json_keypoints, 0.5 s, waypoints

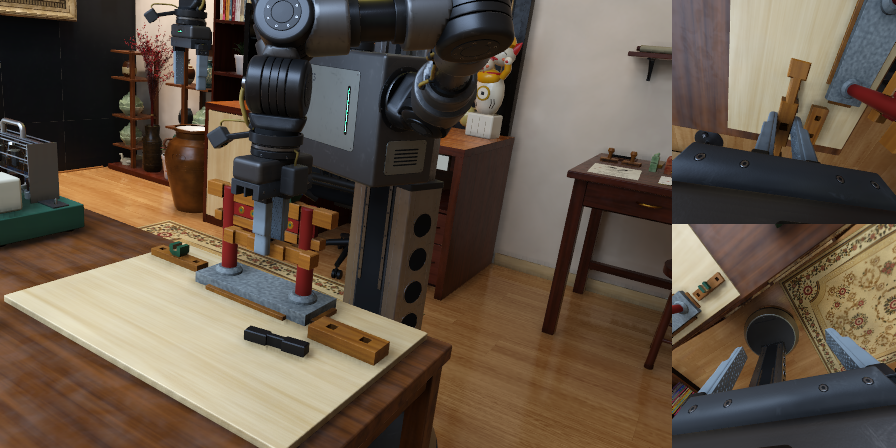R 358 -219 1096, 1 0 -100, -1 -100 0, 110. L 521 412 943, 1 0 -100, -95 -32 -1, 19. Camera 922 1043 1209, -60 -74 -30, -79 61 9
{"right": {"points": [357.1, -219.7, 1216.3, 358.3, -154.3, 1096.5, 357.3, -284.3, 1096.1]}, "left": {"points": [520.3, 411.6, 1062.9, 502.2, 405.5, 942.8, 539.7, 418.0, 943.0]}}

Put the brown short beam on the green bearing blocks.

{"right": {"points": [357.1, -219.5, 1216.0, 358.3, -154.1, 1096.2, 357.4, -284.1, 1095.8]}, "left": {"points": [442.2, 280.3, 1136.8, 432.1, 276.8, 1016.8, 452.1, 283.5, 1016.8]}}
